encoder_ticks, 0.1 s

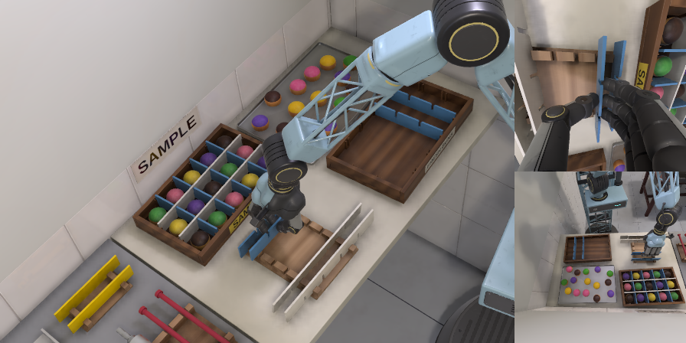R joints -19 26 7 113 -19 34 51, 653 235 74, 20 -4 -98, 96 -18 21, 0, tips 0 -13 176, 30 10 178, 0 10 178, -30 10 178. Torso joints 438. Base. Camera 39 1065 1508, 39 -51 -77, -87 -48 -13
1836,2338,2133,3334,1832,2430,2626,0,0,-13,176,30,10,178,0,10,178,-30,10,178,438,0,0,2048

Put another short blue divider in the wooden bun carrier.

1853,2295,2140,3332,1854,2473,2607,0,0,0,169,30,3,175,0,3,175,-30,3,175,438,0,0,2048
